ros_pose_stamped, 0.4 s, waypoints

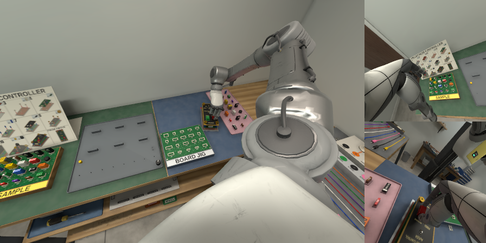R 418 -545 76, 0 9 -100, -74 67 6, 10, tips 16 33 135, 17 69 136, 7 48 68, -12 46 60. L 580 345 417, 0 0 -100, -100 0 0, 104, tips 9 10 133, 25 -112 135, 6 -113 135, -11 -113 131. Base. Head -39 48. Camera 116 -50 642, 51 -42 -75, -63 -77 0
right_pose: {position: {x: 0.4178, y: -0.5445, z: 0.0755}, orientation: {x: -0.405, y: 0.913, z: 0.043, w: 0.019}}
right_gripper: {position: 0.0100}
right_thumb: {thumb_x: 0.0155, thumb_y: 0.0326, thumb_z: 0.1347}
right_index: {index_x: 0.0170, index_y: 0.0692, index_z: 0.1363}
right_middle: {middle_x: 0.0071, middle_y: 0.0483, middle_z: 0.0677}
right_ring: {ring_x: -0.0116, ring_y: 0.0463, ring_z: 0.0603}
left_pose: {position: {x: 0.5795, y: 0.3450, z: 0.4171}, orientation: {x: 0.707, y: -0.707, z: -0.001, w: 0.001}}
left_gripper: {position: 0.1037}
left_thumb: {thumb_x: 0.0088, thumb_y: 0.0099, thumb_z: 0.1331}
left_index: {index_x: 0.0249, index_y: -0.1125, index_z: 0.1348}
left_middle: {middle_x: 0.0065, middle_y: -0.1126, middle_z: 0.1353}
left_ring: {ring_x: -0.0114, ring_y: -0.1133, ring_z: 0.1313}
base: {forward: 0.0000, left: 0.0000, turn_left: 0.000}
head: {pan: -0.686, tilt: 0.844}

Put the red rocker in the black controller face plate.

right_pose: {position: {x: 0.4184, y: -0.5413, z: 0.0697}, orientation: {x: -0.404, y: 0.915, z: 0.009, w: -0.002}}
right_gripper: {position: 0.0000}
right_thumb: {thumb_x: 0.0170, thumb_y: 0.0485, thumb_z: 0.1301}
right_index: {index_x: 0.0194, index_y: 0.0517, index_z: 0.1310}
right_middle: {middle_x: 0.0071, middle_y: 0.0482, middle_z: 0.0680}
right_ring: {ring_x: -0.0111, ring_y: 0.0461, ring_z: 0.0605}
left_pose: {position: {x: 0.5795, y: 0.3444, z: 0.4174}, orientation: {x: 0.707, y: -0.707, z: -0.001, w: 0.002}}
head: {pan: -0.684, tilt: 0.844}
